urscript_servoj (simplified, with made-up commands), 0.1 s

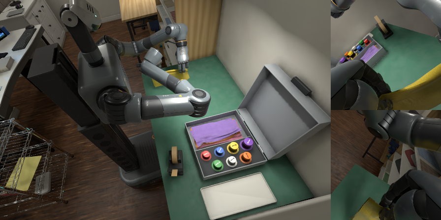R joints 74 28 -80 131 49 -62 47, 301 182 907, 0 0 -100, 24 97 0, 0, tips 18 45 121, 24 58 124, 6 55 123, -14 43 56. L joints 27 45 -16 121 92 -97 -46, 454 135 909, 0 0 -100, 23 97 0, 0, tips 17 -45 120, 25 -58 124, 6 -54 123, -14 -42 57. Torso joints 592. Base. Camera 193 -626 1599, 8 59 -80, 94 -31 -13
right: servoj([1.2932, 0.4913, -1.4033, 2.2829, 0.8478, -1.0883, 0.8159])
right: rq_move(255)
right: set_thumb([0.018, 0.045, 0.121])
right: set_index([0.024, 0.058, 0.124])
right: set_middle([0.006, 0.055, 0.123])
right: set_ring([-0.014, 0.043, 0.056])
left: servoj([0.4704, 0.7928, -0.2803, 2.1101, 1.6046, -1.6953, -0.7997])
left: rq_move(255)
left: set_thumb([0.017, -0.045, 0.120])
left: set_index([0.025, -0.058, 0.124])
left: set_middle([0.006, -0.054, 0.123])
left: set_ring([-0.014, -0.042, 0.057])
set_torso([0.592])
set_base([0.000, 0.000, 0.0000])

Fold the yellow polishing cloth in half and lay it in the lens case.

right: servoj([1.2913, 0.4959, -1.4028, 2.2845, 0.8482, -1.0859, 0.8131])
right: set_thumb([0.021, 0.068, 0.109])
right: set_index([0.023, 0.043, 0.118])
right: set_middle([0.006, 0.042, 0.116])
right: set_ring([-0.013, 0.043, 0.056])
left: servoj([0.4752, 0.7907, -0.2837, 2.1101, 1.6035, -1.6957, -0.7952])
left: set_thumb([0.021, -0.068, 0.108])
left: set_index([0.024, -0.042, 0.118])
left: set_middle([0.006, -0.043, 0.117])
left: set_ring([-0.013, -0.043, 0.056])
set_base([0.000, 0.000, -0.1124])
